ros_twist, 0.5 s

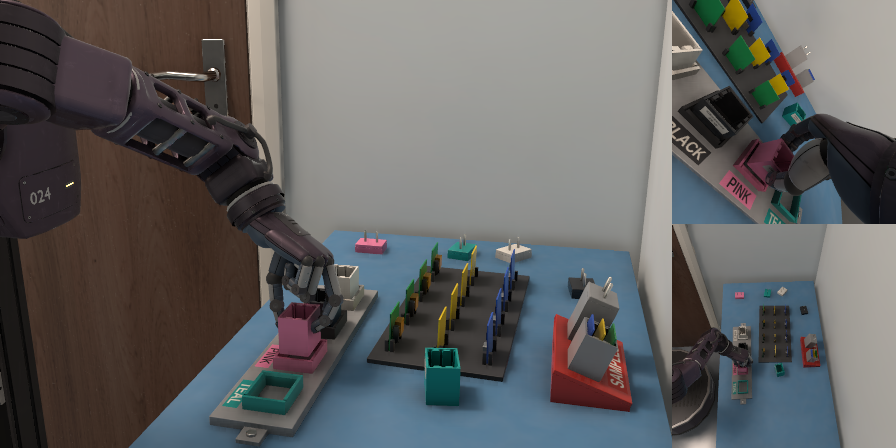R 512 -124 59, 0 -29 -96, 100 1 0, 28, tips 13 19 105, 20 59 105, 5 59 105, -9 35 47, -18 35 42. Base. Camera 772 -839 400, -28 91 -29, 96 29 -2

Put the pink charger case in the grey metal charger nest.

twist: {linear: {x: -0.001, y: 0.000, z: -0.029}, angular: {x: 0.00, y: 0.00, z: 0.00}}
gripper: {position: 0.013}
thumb: {thumb_x: 0.000, thumb_y: 0.000, thumb_z: 0.000}
index: {index_x: 0.000, index_y: 0.000, index_z: 0.000}
middle: {middle_x: 0.000, middle_y: 0.000, middle_z: 0.000}
ring: {ring_x: 0.000, ring_y: 0.000, ring_z: 0.000}
little: {little_x: 0.000, little_y: 0.000, little_z: 0.000}
cmd_vel: {linear: {x: 0.000, y: 0.000}, angular: {z: 0.000}}
